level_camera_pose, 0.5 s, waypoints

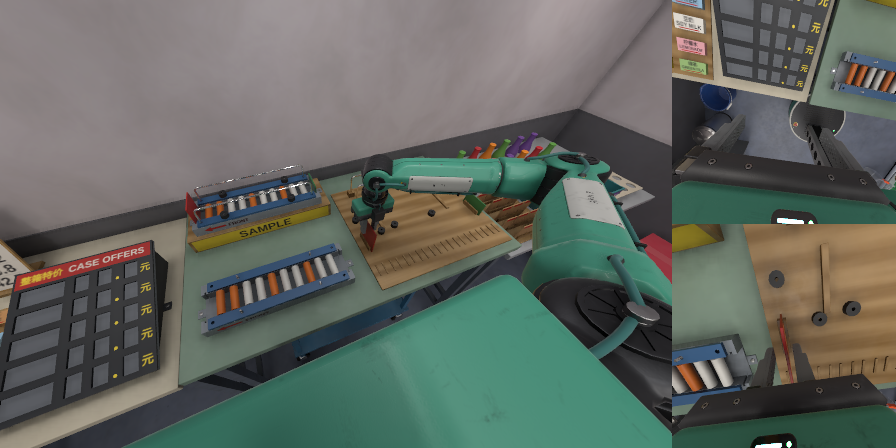R 103 547 443, 0 100 0, 93 0 36, 26. L -494 303 45, 0 100 0, 93 0 38, 110. Base. Head -22 50. Camera 1476, 0 77 64, 100 0 0
R526637361500600500593500536026 L376576261500600500593500538110 B500500500 E500500

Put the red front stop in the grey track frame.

R526635361500600500593500537000
